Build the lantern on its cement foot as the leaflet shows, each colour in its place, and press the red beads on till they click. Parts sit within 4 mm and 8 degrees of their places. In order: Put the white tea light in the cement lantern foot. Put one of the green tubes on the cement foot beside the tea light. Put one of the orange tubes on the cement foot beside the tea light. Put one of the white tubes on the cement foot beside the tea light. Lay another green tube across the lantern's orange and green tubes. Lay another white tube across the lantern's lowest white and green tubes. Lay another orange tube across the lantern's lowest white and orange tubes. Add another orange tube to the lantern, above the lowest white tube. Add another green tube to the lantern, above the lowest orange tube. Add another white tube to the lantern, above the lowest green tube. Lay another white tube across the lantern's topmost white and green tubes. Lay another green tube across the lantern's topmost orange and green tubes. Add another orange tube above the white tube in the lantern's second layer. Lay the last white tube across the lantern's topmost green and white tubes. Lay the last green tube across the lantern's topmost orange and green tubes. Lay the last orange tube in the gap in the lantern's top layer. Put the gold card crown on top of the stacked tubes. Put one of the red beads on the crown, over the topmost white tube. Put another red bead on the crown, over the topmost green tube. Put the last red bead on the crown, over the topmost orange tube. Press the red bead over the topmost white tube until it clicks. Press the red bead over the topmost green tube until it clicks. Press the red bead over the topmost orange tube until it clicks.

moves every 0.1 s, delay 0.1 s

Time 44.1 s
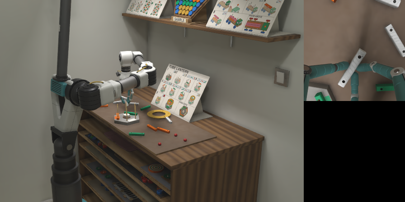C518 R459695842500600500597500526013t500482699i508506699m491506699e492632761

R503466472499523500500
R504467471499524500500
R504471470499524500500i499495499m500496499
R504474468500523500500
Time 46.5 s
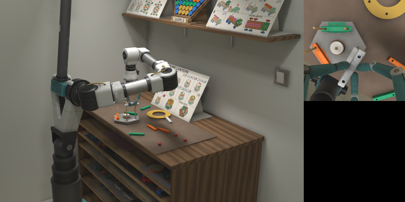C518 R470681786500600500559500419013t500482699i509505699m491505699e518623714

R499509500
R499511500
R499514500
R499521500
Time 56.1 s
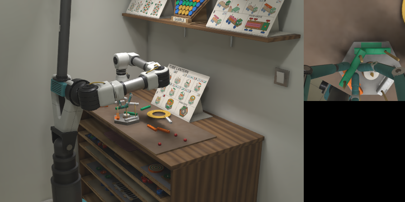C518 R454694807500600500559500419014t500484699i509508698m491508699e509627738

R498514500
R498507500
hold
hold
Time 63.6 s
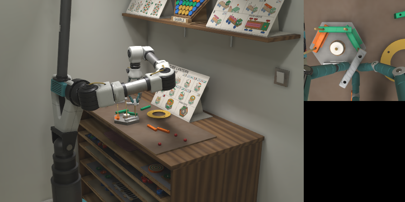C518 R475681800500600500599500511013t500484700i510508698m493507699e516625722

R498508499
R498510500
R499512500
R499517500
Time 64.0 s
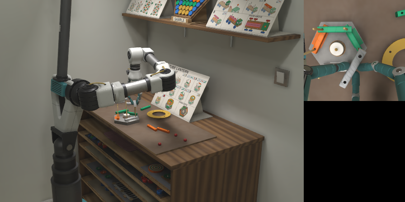C518 R475683799500600500600500509013t500484700i510508698m493507699e516626722

R499524500
R499530500
R498532500
R498526500
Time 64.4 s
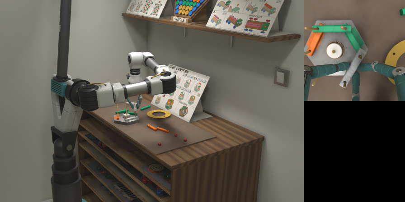C518 R475691799500600500600500509013t500484700i510508698m493507699e516630722

R498519500
R499510500
hold
hold
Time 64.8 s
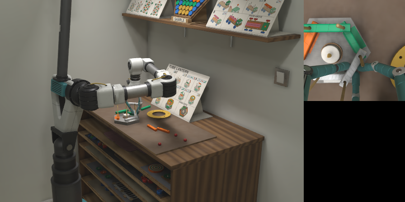C518 R475699799500600500600500509013t500484700i510508698m493507699e517635722

hold
Rm502494498
hold
Rt500503499i499499499m501497499
R498500501t500499500i501500500m500500501
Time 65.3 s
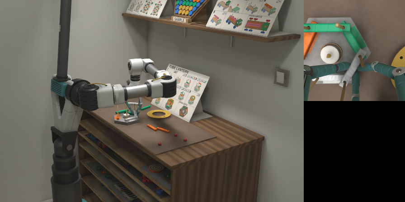C518 R475699799500600500600500509013t500484700i510508698m493507699e517635721

Rm499500500
Rt500499500i502501500m499501500
R499500500t500498500i502501500m498501500
Rt500497500i503501500m497501500
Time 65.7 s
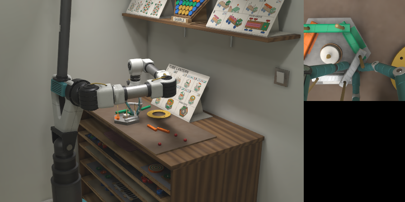C518 R475699799500600500600500509016t500482700i511508698m492509699e517635722

R499492500t500492500i508504501m488505500
R498479500t500494500i508503501m488504500
R498462500t500497500i507502501
R498449500
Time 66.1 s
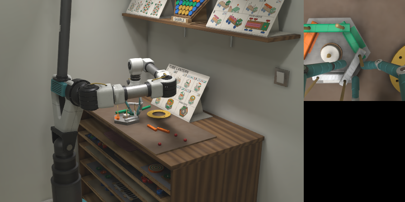C518 R475697799500600500600500509033t500474700i518512699m482513699e517634722

R504445494500498499500m499500500
R513452485500493499500e502474481
R524467473500488500500e506476463
R534485463499483500500e509485451
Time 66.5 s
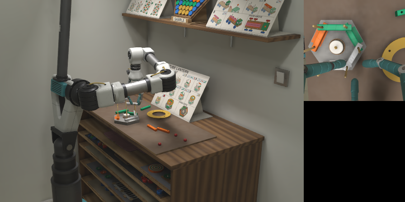C518 R477681798501600500599499512037t500474700i521512699m479513699e516626720

R539500458499480500500
R540511457499478500500
R540517458500478500500
R538521458500478500500
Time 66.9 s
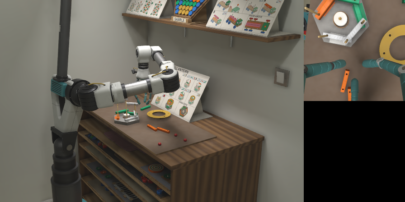C518 R489679785500600500594500533037t500474700i521512699m479513699e520623703

R538523458499478500500
R538525458499478499500
R538526459499479499500e496515449
R538527459499479499500
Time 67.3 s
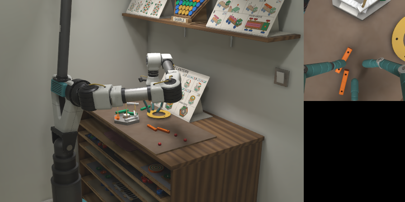C518 R503686770500600500583500556037t500474700i521512699m479513699e521630685

R532529465500482500500
R524531474500486500500m499500500
R514527485500492500500
R506516493499496499500
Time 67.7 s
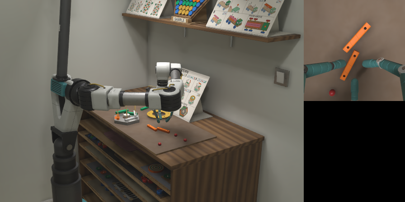C518 R515696758500600501569500573037t500474700i521512699m479513699e519635670

hold
hold
hold
R498506500t500504499i498499500m502499500
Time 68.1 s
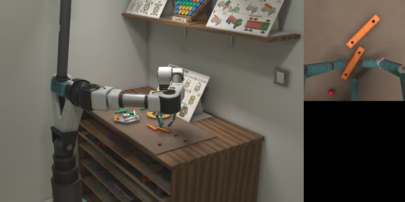C518 R517701756500600500566500575038t500474700i521512699m478513699e519637668

R498512500t500506499i496498500m504497500
R498516500t500505500
R498515500t500504500i496498500m504498500
R499511500t500504500i496498500m504498500
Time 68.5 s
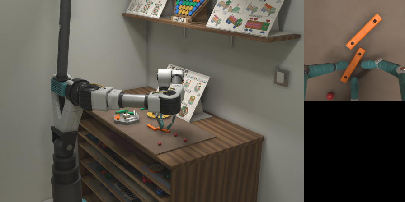C518 R517704756500600500566500575029t500480699i518510699m481511699e519638668

R499507500501499500500t500504500i496498500m504498500
Rt500504500i496498500m504498500
Rt500499500i497497500m504497500
R498500500500500500500i501500500m504497500
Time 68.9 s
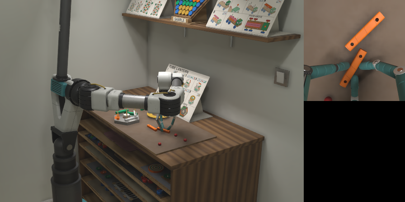C518 R517708756500600500566500575020t500483700i514509699m486509699e519640668

Rm504497500
Rm504497500
R498496501t500502499i498498499m502498499
R498484501t500506498i493496498m505496497
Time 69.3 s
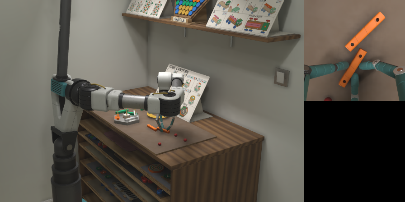C518 R517708756500600500566500575019t500481700i514509699m490507700e519640668

R495470502
R482460509500498500500i497497499m503496499
R467458516500495500500i501497500m501496499e504482520
R454461524500493500500
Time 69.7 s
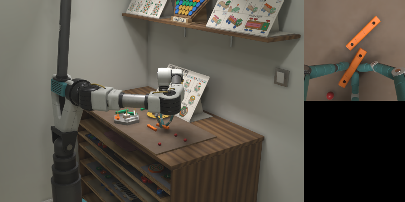C518 R515700757500600500565500576013t500482699i509507698m492507698e519637669

R448464527499492500500t500504499m501495499
R446466528499492500500
R445467528500492500500
R444469528500492500500t500505499m500495500
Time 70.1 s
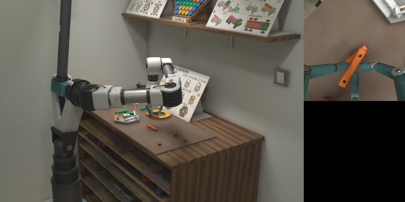C518 R499688765500600500559500581014t500482699i510506698m492506698e521631681

R443472528500492500500i498498499m503497499e498480547
R442477529500492500500
R440483530500492500500
R439490530500492501500
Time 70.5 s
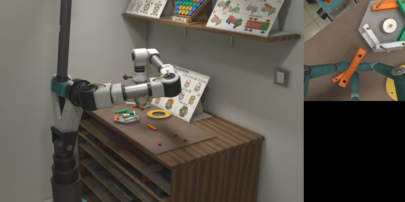C518 R481679775501600500551500586013t500482699i509507698m493506699e520624699

R440497530500492501500
R450507525500493501500
R463515518
R479514510500497500500e496504516
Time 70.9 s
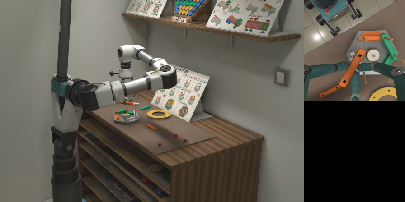C518 R461677785501600500543500590013t500482699i509507698m493507699e516621718

Rm502495499
hold
hold
hold
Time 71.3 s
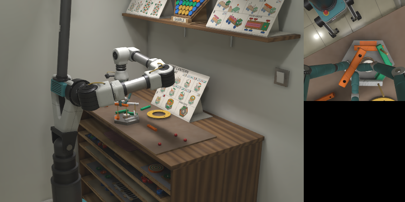C518 R456681787501600499540500592013t500482699i509507698m493506699e515621723

R500500500501501500500m502497498
R501500500
R501501500
R500502500
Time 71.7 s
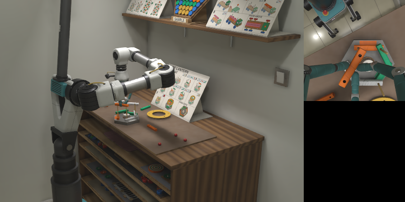C518 R457681787500600500541500591013t500482699i509507698m493506698e515622722

R499505500
R498507500
R498509500
R498512500
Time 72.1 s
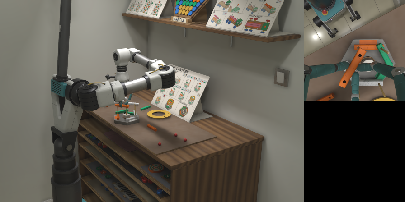C518 R457683787500600501541499591013t500482699i509507698m493506698e515622722

R498518500
R499524500
R499530500
R499531500
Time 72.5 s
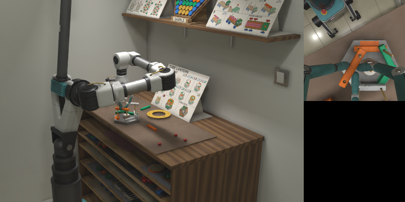C518 R457688787501600500541499591013t500482699i509507698m493506698e516626722

R499527500
R499519500
R498510500
hold
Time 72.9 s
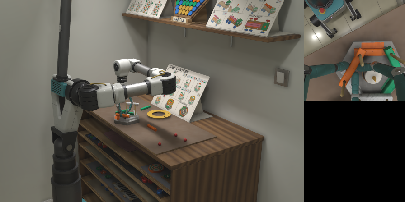C518 R457698787500600500541500591013t500482699i509507698m493506698e516631722

Ri498498499m501496500
hold
Rm502497499
hold
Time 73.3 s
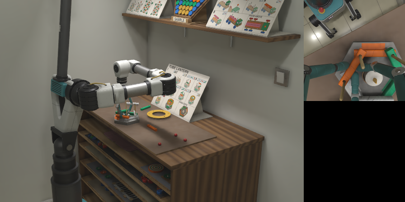C518 R457699787500600500541499591013t500482699i509507698m492506699e516632722

R499500500t500502499i500499500m501498499
Rt500499500i499500500m500500501
R499501500i501501500m499500500
Rt500499500i502501500m498501500
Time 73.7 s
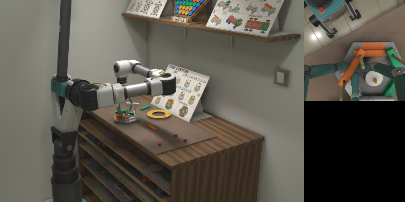C518 R457699787500600500541499591014t500481699i509507698m492507699e516632722

Rt500498500i503501500m497501500
Rt500497500i503501500m497501500
R498492500t500493500i509504500m489505500
R498478500t500495500i509504501
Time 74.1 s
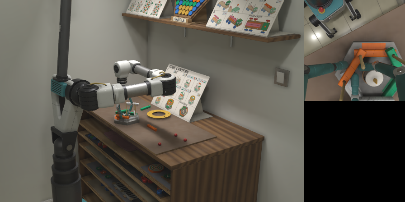C518 R457700787500600500541499591020t500479699i512509698m489508699e517632722

R498461501t500498500i507503501m492503500e498478498
R498447501m497501501e497470497
R506445496500503500500
R520453489499507500500i501500500
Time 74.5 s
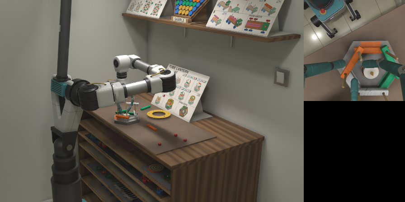C518 R457689787500600501541499591037t500474699i521512699m479512699e516626722

R536468481499512500500
R547483475500515500500
R553497472500518500500
R554509471500519500500
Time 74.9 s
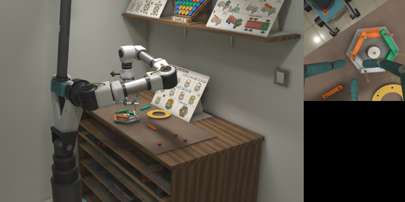C518 R467677782500600500551500586038t500474699i521512699m478513700e518621712

R553520472499520500500e507515445
R550528474499520499500
R547535476500519499500
R544540477500519499500
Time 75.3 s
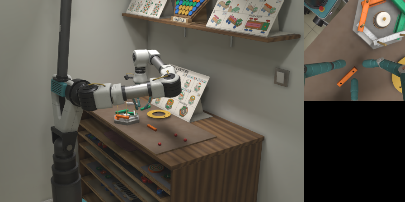C518 R485682773500600500569500572038t500474699i521512699m478513700e521626693

R537541481500516499500
R526540485500512499500
R515531492
R506518496500503499500
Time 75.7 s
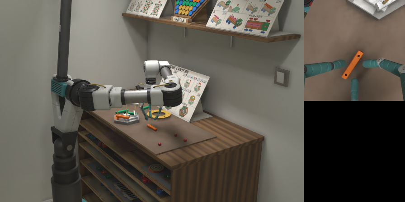C518 R499696766500600500582500557038t500474699i521512699m478513700e521633681

hold
hold
R498499500500500500500
hold
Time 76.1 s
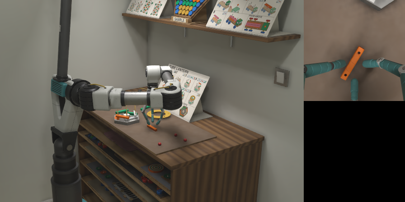C518 R501701765501600500584499555038t500474699i521512699m478513700e521636679

R499500501t500502500i499499500m503498499
R499506501t500505500i497498500m505497499
R498512500m504497500
R498516500t500504500i497498500m503498500
R498515500t500504500i497498500m504498500
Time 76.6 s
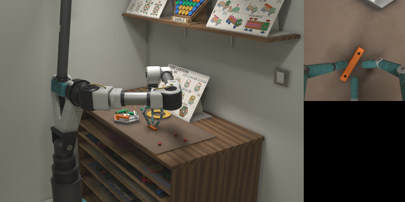C518 R501703765500600500583500555029t500479699i519511699m483510699e521636679

R498511500t500504500i497498500m504498500
R498507500t500504500i497498500m504498500
Rt500499500i497498500m499500500
Rt500499500i497498500
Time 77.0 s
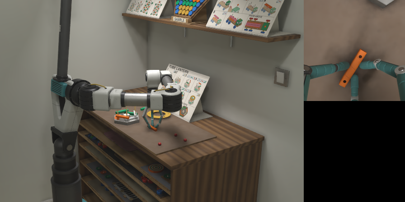C518 R501707765500600500583500555021t500483700i515509699m487508699e521638679

Ri497498500
Ri497498500
Rt500503499i498499499m503498499
R499496500t500506498i496497498m506496498
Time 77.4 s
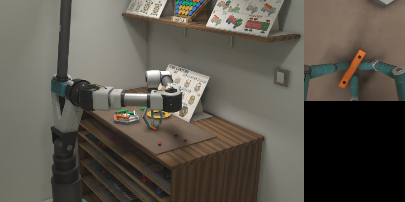C518 R501708765500600500583500555021t500481700i513508699m485509699e521639679

R498483500500501500500
R497469501500503500500e499486501
R493463504500509500500i497496499m501498500e500483504
R488465508500516500500e500482510
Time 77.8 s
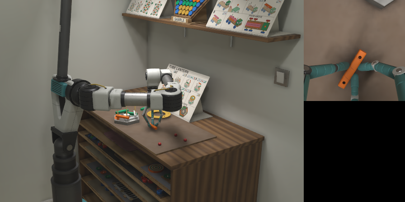C518 R501704765500600500584500554016t500483699i511508698m489507698e521637679

R485473510500521500500i498496499
R484477511500523500500
R483480511500524500500
R483481511500524500500
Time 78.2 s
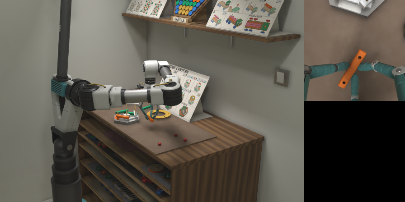C518 R497694768500600500594500535016t500483699i511507699m489507699e521631683

R483481511500524500500
R483481510500524500500i499495499m500497499
R483481510500524500500
R483481510500525500500
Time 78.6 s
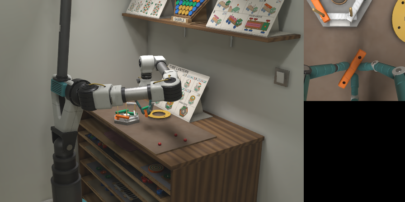C518 R492688771500600500600500508016t500483699i511507699m489507699e521628689

R483481511500525500500
R482482511500524500500
R482484512500524500500e497486515
R482486512500524500500
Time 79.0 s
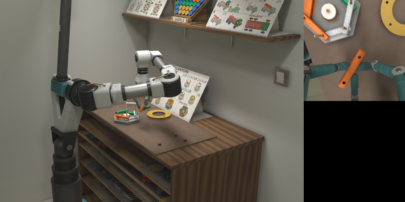C518 R486682775500600500598500479016t500483699i511507699m489507698e520624695

R481488512500524500500
R480489512500524500500
R479492513500524500500m499497500
R479495514500524500500
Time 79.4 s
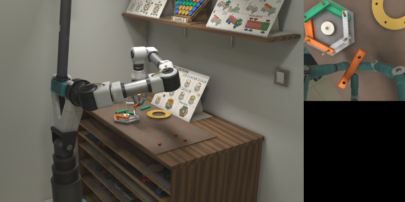C518 R480677779500600500588500452016t500483699i511507699m489507698e519619701

R478497515501524500500
R478500515501524500500i497498499m503498499
R480507513501521500500
R484515510500517500500
